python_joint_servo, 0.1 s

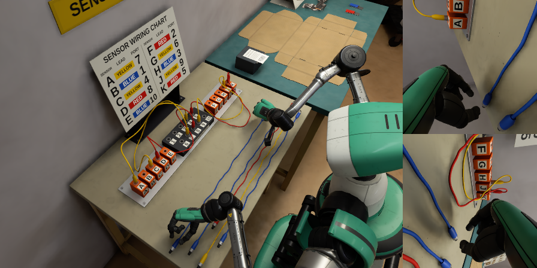R joints 148 43 -130 133 -121 98 -113, 483 -254 895, 0 -73 -68, 100 -1 1, 10, tips 15 29 124, 15 64 126, 7 44 74, -10 40 66, -21 39 59. L joints 141 82 -125 136 36 -93 36, 482 399 894, 1 73 -68, -100 0 -1, 10, tips 15 -29 124, 15 -65 126, 7 -44 74, -10 -40 66, -21 -39 60. Torso joints 131. Base. Camera 262 622 1805, 33 -53 -78, -84 -55 2
right.servo_j([2.575, 0.754, -2.265, 2.316, -2.110, 1.719, -1.970])
right.gripper.move(0.010)
right.move_thumb(0.015, 0.029, 0.124)
right.move_index(0.015, 0.064, 0.126)
right.move_middle(0.007, 0.044, 0.074)
right.move_ring(-0.010, 0.040, 0.066)
right.move_little(-0.021, 0.039, 0.059)
left.servo_j([2.456, 1.436, -2.173, 2.369, 0.627, -1.626, 0.624])
left.gripper.move(0.010)
left.move_thumb(0.015, -0.029, 0.124)
left.move_index(0.015, -0.065, 0.126)
left.move_middle(0.007, -0.044, 0.074)
left.move_ring(-0.010, -0.040, 0.066)
left.move_little(-0.021, -0.039, 0.060)
torso.move(0.131)
base.move(0.000, 0.000, 0.000)

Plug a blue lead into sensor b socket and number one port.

right.servo_j([2.564, 0.749, -2.270, 2.315, -2.119, 1.717, -1.960])
right.gripper.move(0.009)
right.move_index(0.015, 0.065, 0.126)
right.move_middle(0.007, 0.043, 0.074)
left.servo_j([2.446, 1.434, -2.178, 2.366, 0.617, -1.619, 0.635])
left.move_index(0.015, -0.064, 0.126)
left.move_middle(0.006, -0.044, 0.074)
left.move_ring(-0.010, -0.041, 0.065)
